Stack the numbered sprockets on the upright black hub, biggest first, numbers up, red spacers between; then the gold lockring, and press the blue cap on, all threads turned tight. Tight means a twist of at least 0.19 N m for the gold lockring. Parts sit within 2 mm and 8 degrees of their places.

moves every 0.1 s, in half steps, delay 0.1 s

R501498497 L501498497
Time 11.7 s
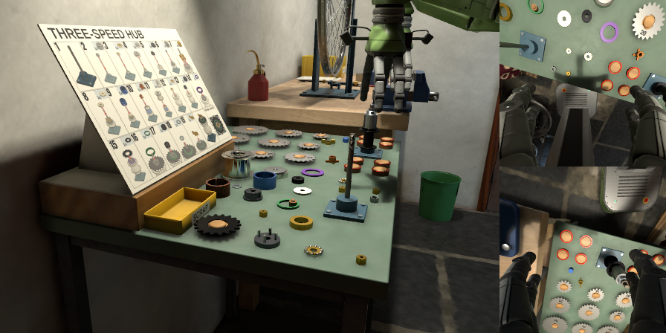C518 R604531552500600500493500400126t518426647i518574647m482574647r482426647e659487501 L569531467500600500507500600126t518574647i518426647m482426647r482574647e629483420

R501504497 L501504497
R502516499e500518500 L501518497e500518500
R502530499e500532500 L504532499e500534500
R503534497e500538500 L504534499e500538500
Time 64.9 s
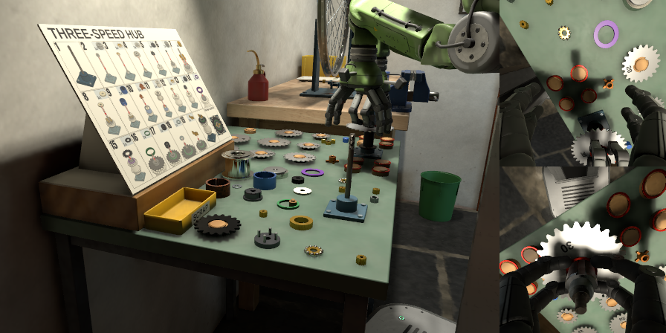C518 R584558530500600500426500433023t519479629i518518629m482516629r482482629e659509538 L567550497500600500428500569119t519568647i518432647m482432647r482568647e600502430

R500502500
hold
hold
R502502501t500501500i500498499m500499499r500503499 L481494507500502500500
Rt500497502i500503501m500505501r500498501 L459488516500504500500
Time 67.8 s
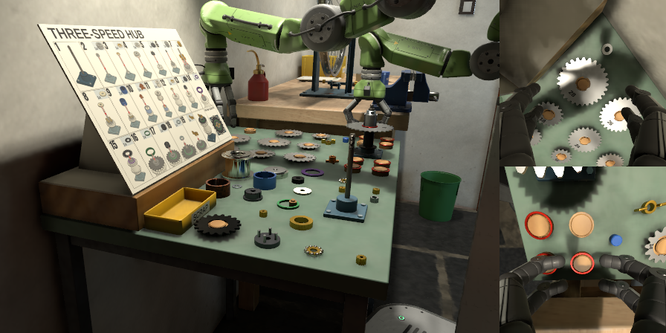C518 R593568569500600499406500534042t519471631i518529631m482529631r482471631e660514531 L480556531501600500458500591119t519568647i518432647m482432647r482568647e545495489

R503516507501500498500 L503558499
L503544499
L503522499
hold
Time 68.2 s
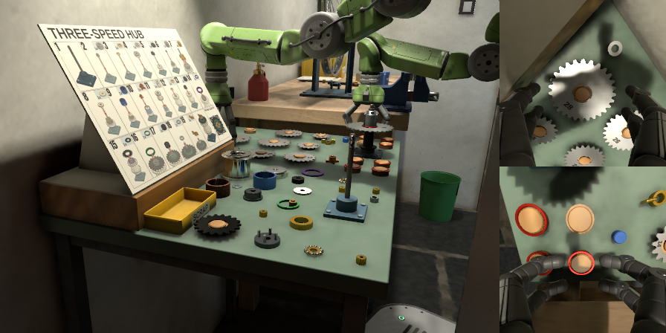C518 R593571570501600500406501534042t519471631i518529631m482529631r482471631e659514531 L480567531500600500458500591119t519568647i518432647m482432647r482568647e545499489

R501500498 L501498498
L501498498
hold
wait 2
L504498498
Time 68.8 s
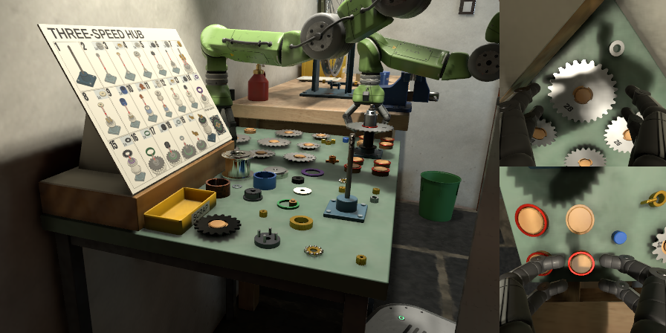C518 R593571570500600500406500534042t519471631i518529631m482529631r482471631e659514531 L480568531500600500458500591119t519568647i518432647m482432647r482568647e545500489

hold
hold
hold
R503510499 L502508501
R503522499 L502518501
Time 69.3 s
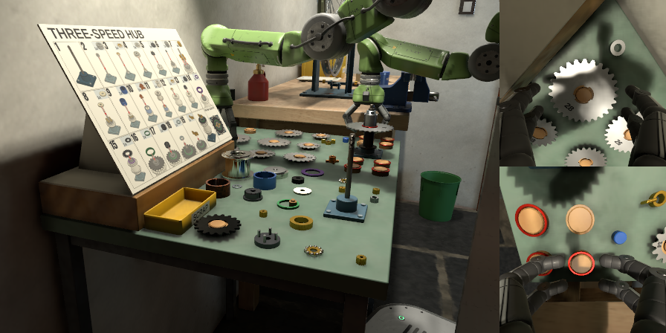C518 R593571570500600500406500534042t519471631i518529631m482529631r482471631e659514531 L481568531500600500458500591119t519568647i518432647m482432647r482568647e545500489

R503526499 L502522501
R503522499 L503520499
L503510499
R503504499
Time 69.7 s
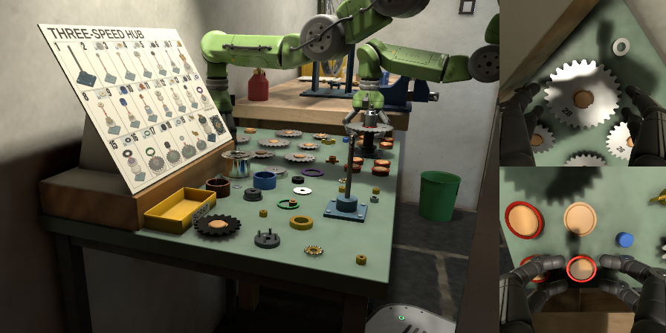C518 R593576570501600500406501534042t519471631i518529631m482529631r482471631e659515531 L481572531500600500458500591119t519568647i518432647m482432647r482568647e545500489

hold
hold
Rt500504500i500497500m500497500r500503500 Lt500498500i500503500m500503500r500498500
Rt500506500i500495500m500495500r500505500 Lt500496500i500505500m500505500r500496500
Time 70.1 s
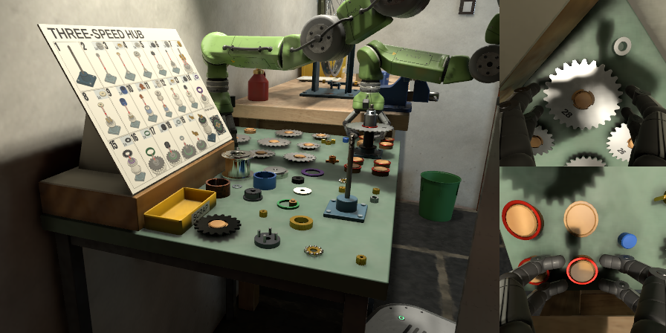C518 R594576570500600500406500534042t519471631i518529631m482529631r482471631e660515531 L481572531500600500458500591119t519568647i518432647m482432647r482568647e545501489

Ri500495500m500495500r500505500 Lt500496500i500505500r500496500
Ri500495500m500495500r500505500 Lt500497500i500505500m500505500r500496500
Rt500502500i500495500m500495500r500505500 Lt500498500i500505500m500505500r500496500
Ri500495500m500495500r500505500 Lt500498500i500505500m500501500r500496500
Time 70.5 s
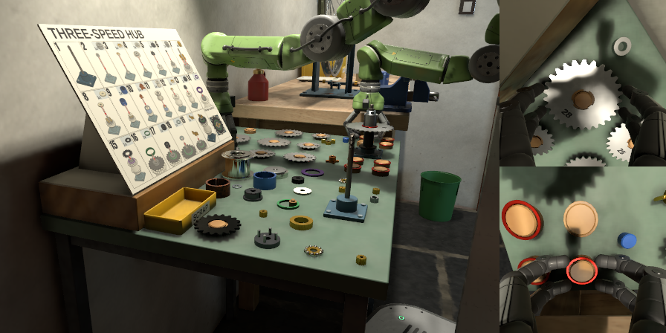C518 R593576570500600500406500534030t519477631i518523631m482523631r482477631e660515531 L481572531500600500458500591109t519563647i518438647m482438647r482563647e545501489

Rt500502500i500495500m500495500r500505500 Li500501500m500499500r500501500
Rt500503500i500495500m500495500r500505500 Lt500496501i500509501m500509501r500492501
Rt500504500i500500499m500495500r500500499 Lt500495501i500510502m500511502r500491502
Rt500501499i500497499m500498499r500503499 Lt500494501i500511501m500512501r500489501
